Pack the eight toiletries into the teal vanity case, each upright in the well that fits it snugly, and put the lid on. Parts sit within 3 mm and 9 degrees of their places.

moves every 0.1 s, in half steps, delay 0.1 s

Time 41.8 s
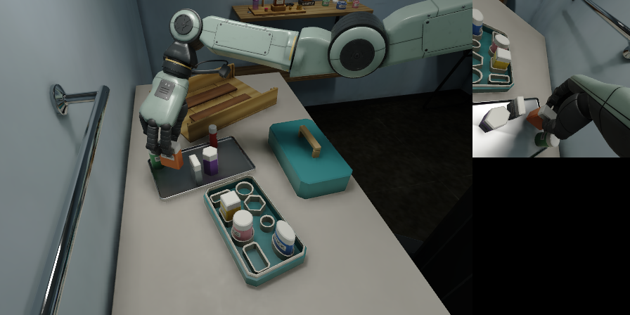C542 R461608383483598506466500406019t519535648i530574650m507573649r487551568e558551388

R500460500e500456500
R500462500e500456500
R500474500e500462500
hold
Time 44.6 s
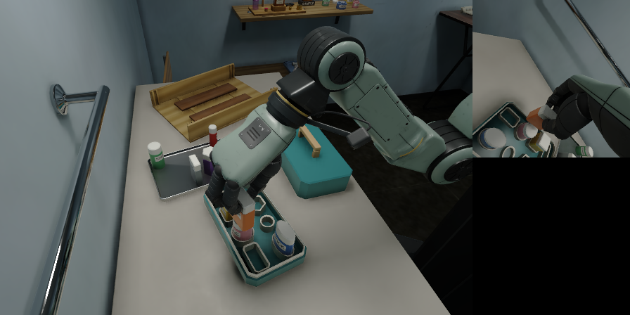C542 R506597330490598515415500447019t519535648i530573650m507573649r487552567e601590355

R531550461500514500500
R516554483
R504546495
R500532500498500499500
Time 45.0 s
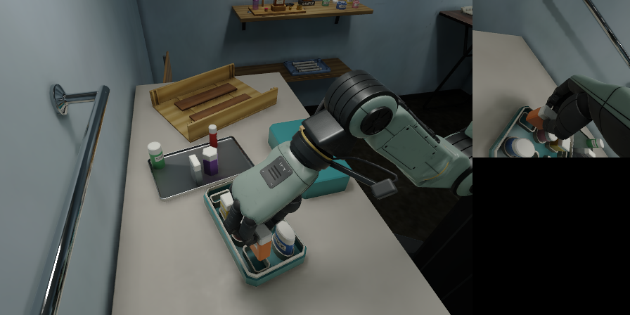C542 R512607323492598516411500455019t518535648i530573650m508574650r487552567e611594352

R500516500
R500506500500500500500
hold
hold
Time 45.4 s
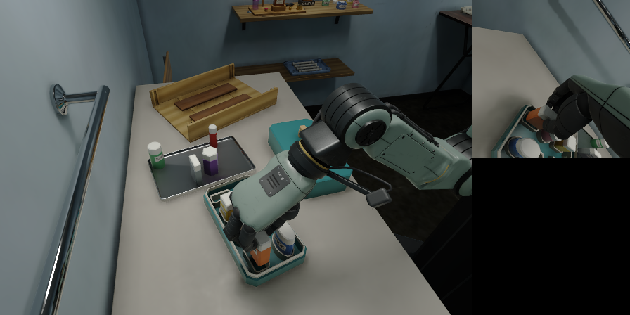C542 R511611322492598515411500455019t518535648i530573650m508574650r487552567e613595353

R501508498502504505500
R502514496503506508500
R503516497502504505500
R501518498t504525492
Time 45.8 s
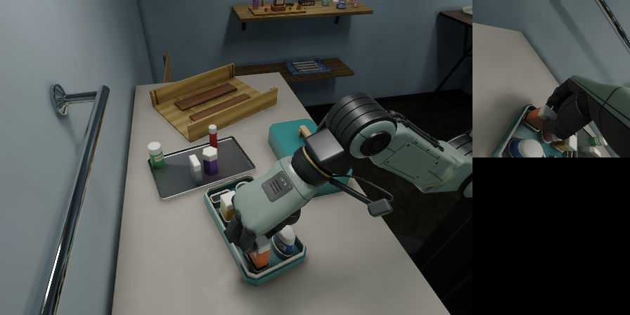C542 R512613322489598517410497457019t518535648i530573650m508574650r487552567e615596352

R500522500
R499524502
R502526501
R500526500
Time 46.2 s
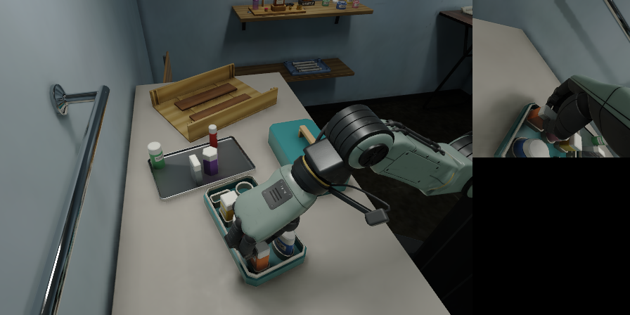C542 R512617322489598517409497458019t518535648i530573649m508574650r487552567e618597353

R500524500
R500520500
R502518501
hold
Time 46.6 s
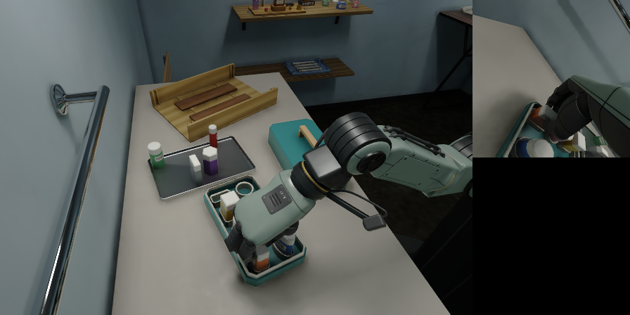C542 R511619322488598517409496458019t518536648i530573649m508574650r487552567e619597353

R500514500
R500512500
R500510500
hold
hold
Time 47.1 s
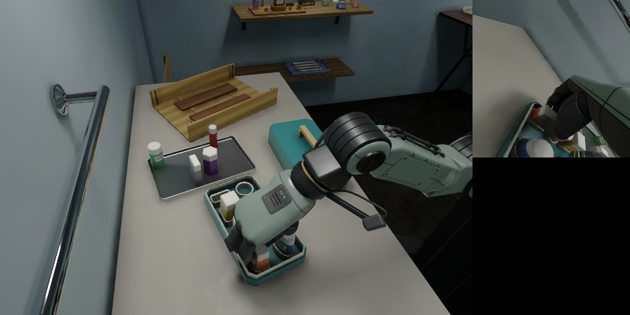C542 R511619322488598517409497458019t518535648i530573649m508574650r487552567e619597353

R502508501t502513497i499494498m500494498
R502504501t500501500i500499500m500499500
Rt500499500i500501500m500501500
R500504500
Rt500500499i500501500m500501500
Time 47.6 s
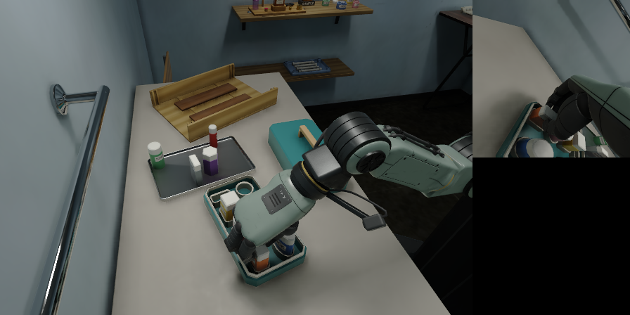C542 R512620322489598517409497458023t517533648i530575650m508575650r487552567e619597353

Rt500499500i500501500
R500494500t500495500i500505500m500505500r500500501
R499484502t501491500i500511500m500512499r500498505
R498470510500502500500t502494500i500509500m500510499r500499506
R493462521498504499500t502498500m500505500r500499506
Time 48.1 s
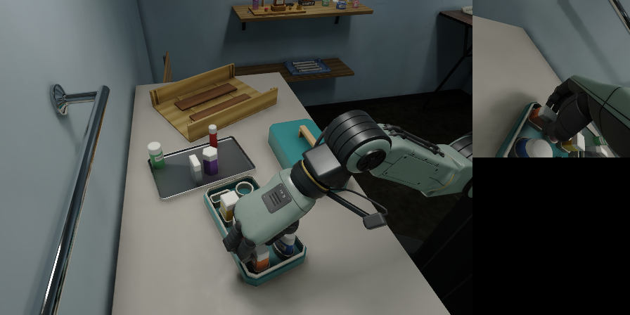C542 R512618322489598517409497458033t518529648i530580650m508581650r487551569e618597353

R485464546496506498500r500499506
R480474570496508498500i501500500r500498505
R476484585495510496500m500499500r500498504
R472490594495512496500t500500501
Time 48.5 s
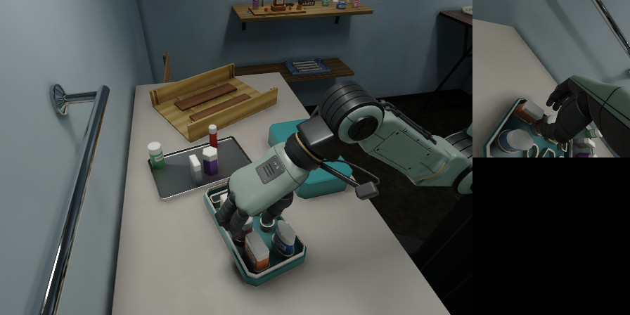C542 R509611332490598516408497462041t519526648i530585650m508586650r487549577e614596355

R471496596494512498500
R471496596496512498500
R471494596496512498500
R472496594494512498500
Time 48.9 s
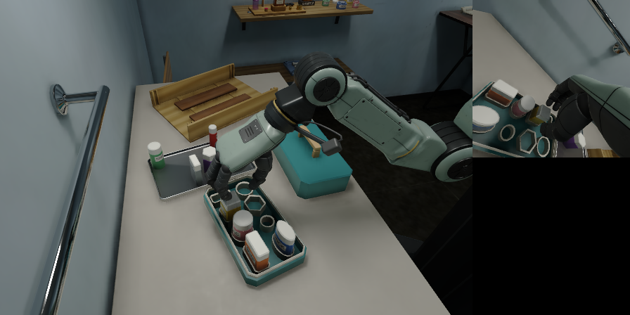C542 R503609353494599512404498470040t519526649i531585650m508586650r487548579e609594362

R471496596494512498500
R474496595496512498500
R474496595496512498500
R472496594496512498500
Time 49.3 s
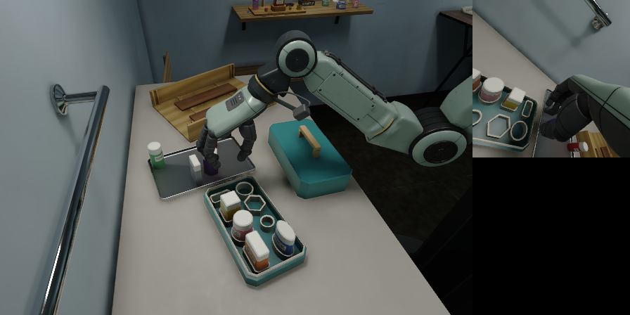C542 R496609374497600508402499479040t519526649i531585650m508586650r487548579e602591370

R472496594494512498500
R473496597494512500500
R474496595496512500500
R474500591496510498500
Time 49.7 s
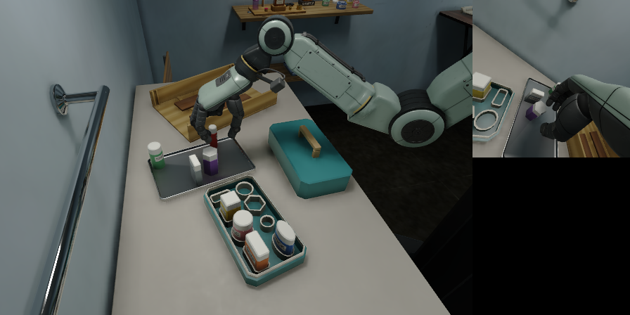C542 R490608396499600503401500488040t519526649i531585650m508586650r487548579e595585380

R477508577496510498500
R485516559497508501500
R492520531499504502500
R495518511
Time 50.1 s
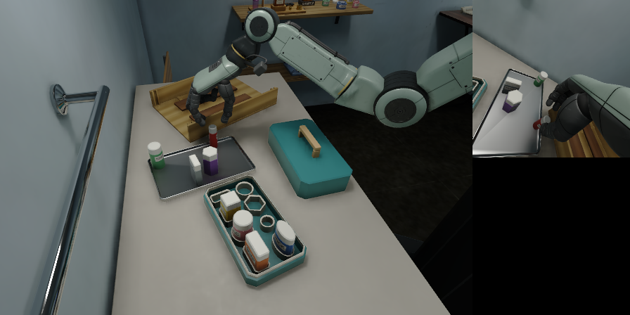C542 R485610413500600500400500496040t519526649i531585650m508586650r487548579e590580388

R499510502
hold
hold
R500512500t500503500i500499500m500499500
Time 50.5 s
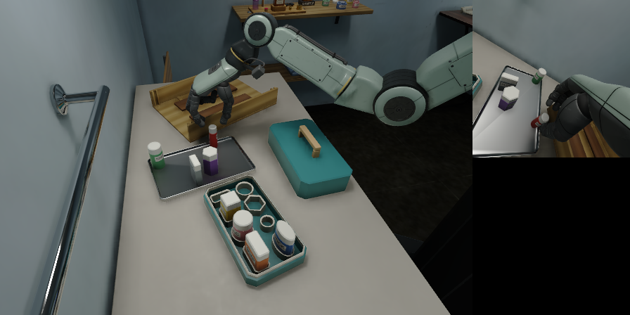C542 R485612415500600500400500496040t519526649i531585650m508586650r487548579e590580389

R500522500t500506500i500496500m500495500
R501526498
R501526498t500505500i500496500m500495500
R500520500t500505500i500496500m500495500
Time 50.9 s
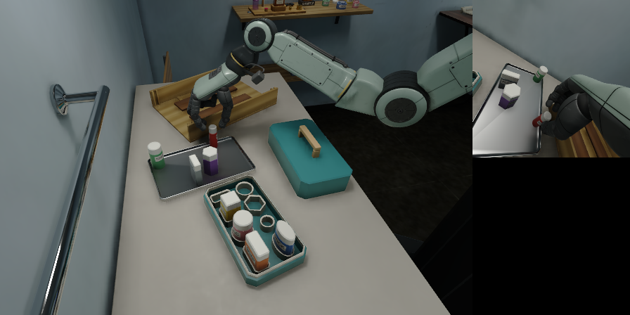C542 R485616415500600500400500496032t519531649i531582650m508582650r487548579e591580388

R500512500t500505500i500496500m500495500
R500506500t500505500i500496500m500495500
Rt500505500i500496500m500495500
Rt500505500i500496500m500495500
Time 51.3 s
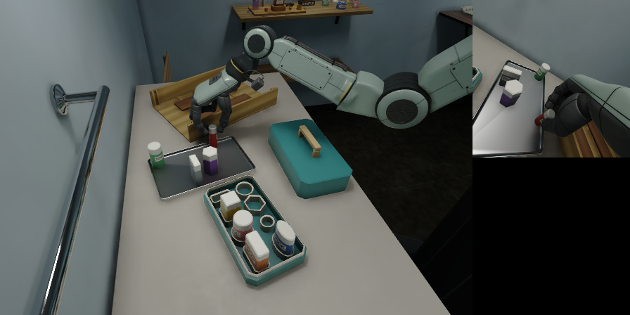C542 R485619415500600500400500496021t520537649i531577650m508576650r487548579e592581388

Rt500500499i500496500m500500499
Ri500496500m500501499
Ri500495500
Rt500505499i499499500m500498500
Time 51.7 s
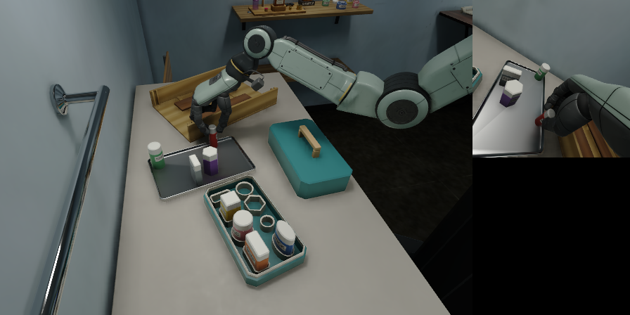C542 R485619415500600500400500496017t520538649i531573650m508575649r487548579e592581388

R500498500t501514496i499496498m500494498r500501497
R500490500r500500496
R502480496500502500500t501514496i499494497m499494497
R509468484500504500500t501516496i498493498m499492497r500500497
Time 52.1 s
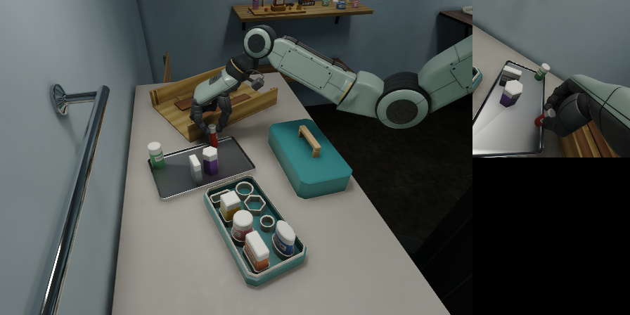C542 R485618414500600500400500496014t520540648i531572650m508574649r487549577e592581388

R516462466500508500500t501517495i498492498r500500497
R527468440500514500500t502518494i498491497m500491496r500500497
R538480418500518500500t502520493i498489496m500489496r500501497
R544488408501520498500t502522492i498488496m500488495r500501497
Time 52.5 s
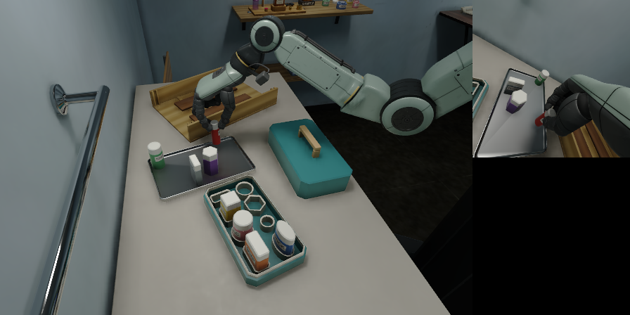C542 R488611407499600500400499503013t520541648i530572650m508574649r487548573e595584383

R545490406501520498500t502524491r500501497
R545490406500520500500r500501497
R545490406498522499500
R546490404499522497500
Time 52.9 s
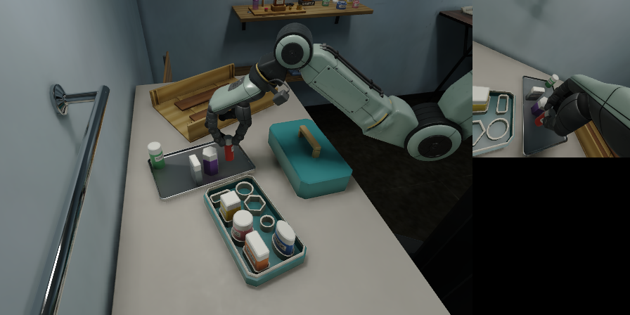C542 R498609386499600501402499518013t520541648i530572650m508574649r487550569e604592371

R544492403499520497500r500502499
R544492403499520497500
R545492406501520498500
R542494407501520498500
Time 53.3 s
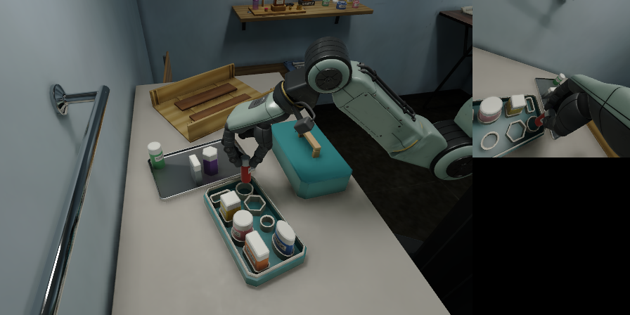C542 R509606365499600500406499535013t520541648i530572650m508574649r487552567e612595362

R540500413499520497500
R533510431498516499500
R522520453498510499500
R512524477
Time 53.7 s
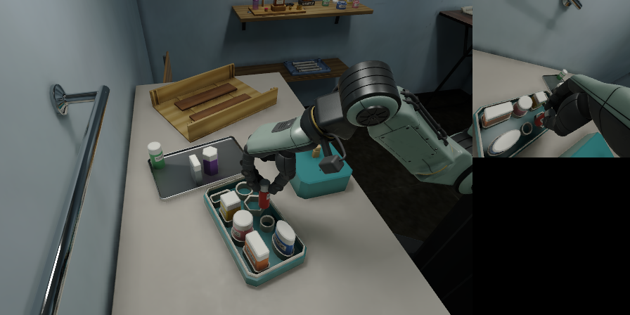C542 R517606347499600500412499548013t520541648i530572650m508574649r487552567e616596354

R503522493
Rt501520493i499490496m499489495
Rt501515495i499492497m499491496
R500500500
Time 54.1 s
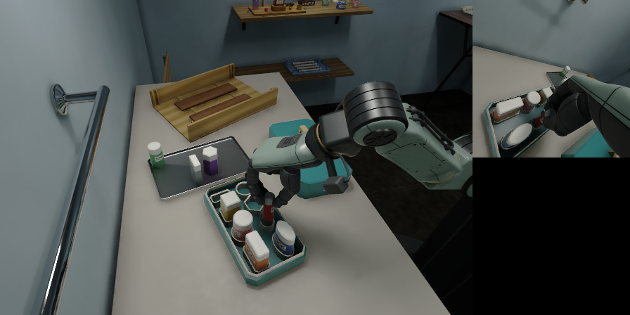C542 R519611344500600500413500550013t520541648i531572650m508574649r487552567e619597354

hold
hold
R500500506490500498500
R498502510480500496500
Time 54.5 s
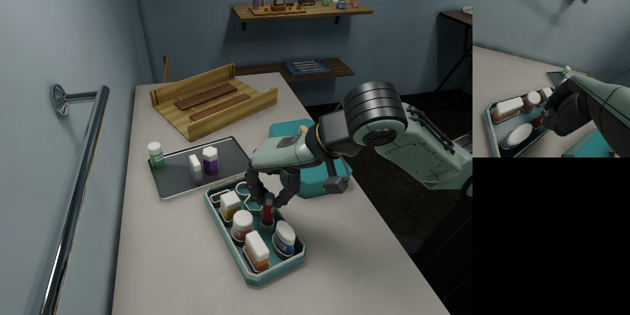C542 R519611344500600499413501549013t520541648i531572649m508574649r487552567e619597354

R499506508
R501510503496500498500
R501518498
R501522498
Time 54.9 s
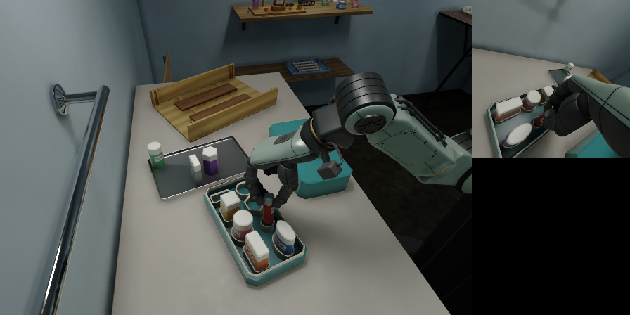C542 R519613345502600490413506549013t520541648i531572649m508574649r487552567e618597356

R500524500
R500522500
R500522500t501518494i498492497m500490496
R501518498t501521493i498490497m500489496
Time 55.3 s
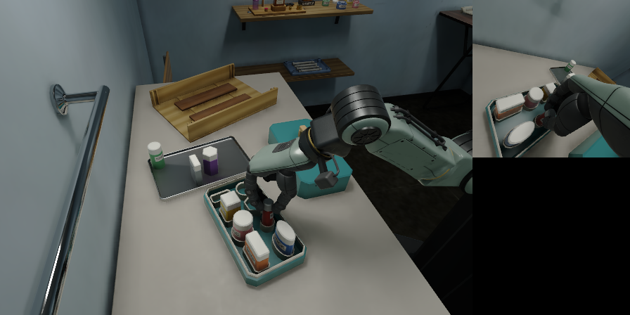C542 R519617345502600491413506549013t520541648i531571649m508573649r487552567e620598356

R501512498t501524491i498489496m499488495
R500504500
R502498501
R500496500m500488495
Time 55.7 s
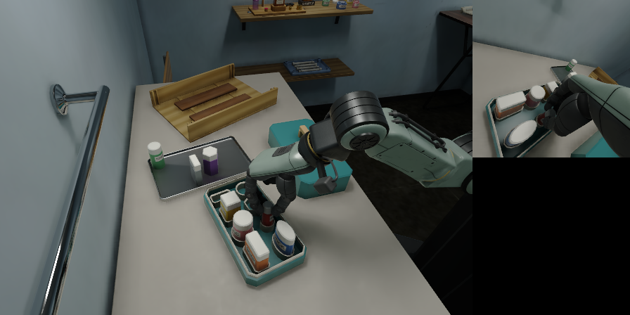C542 R519619345502600491413506549012t519541648i531571649m507573649r487552567e621598356

R500494500t502520493i498491497m500489495
Rt501515496i499493498m500492497
Rt501518494i499492497m500490496
Rt501516495i499493498m500492497
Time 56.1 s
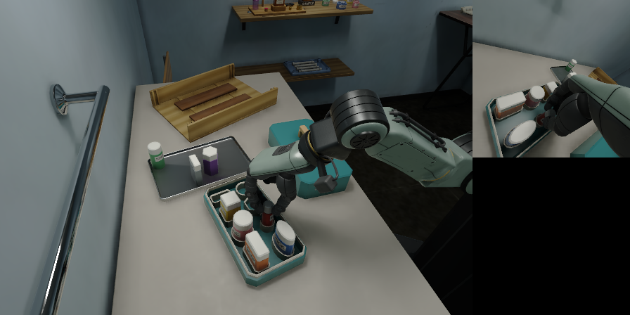C542 R519618345502600491413506549013t519541648i531571649m507573649r487552567e621598356

hold
hold
R500508500t502522492i498490496m500489495
R500518500t502523492i498489496m500488495
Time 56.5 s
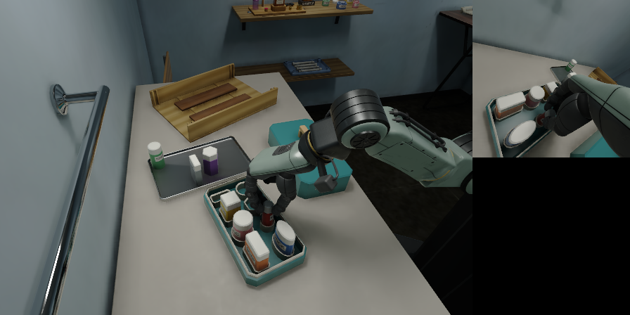C542 R519618345502600491413506549013t519541648i531571650m507573649r487552567e621598356

R500518500t502525491i498489496m500487494
R502518501t503529488i498487495m500486493
Rt503532486i497486494m499484492
Rt503534485i497485494m499483492
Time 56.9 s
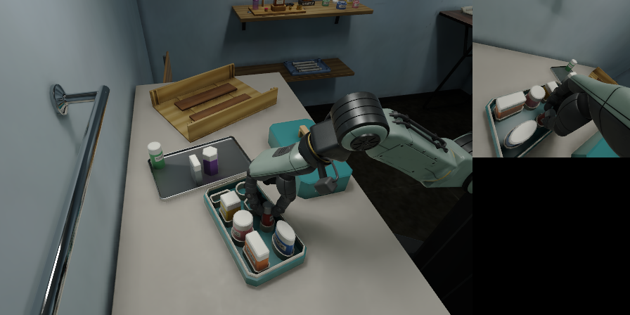C542 R519619345501600491413506549012t520541648i531570649m508573649r487552567e622598357

R500512500
R502506501
R502504501
R500504500
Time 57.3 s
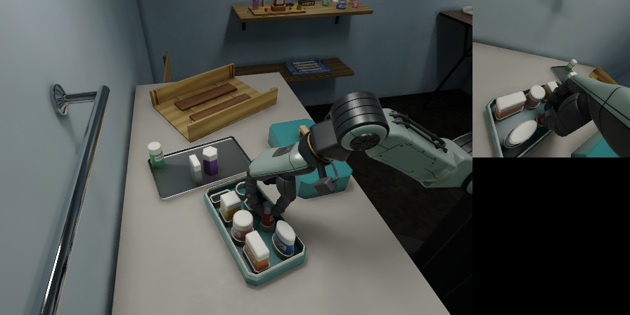C542 R519619345502600491413506549012t519541648i531570649m508573649r487552567e622598357

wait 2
Rt502517494i498492497m500491496
R500506500t500499500i500499500m500499500
Ri500501500m500501500
hold
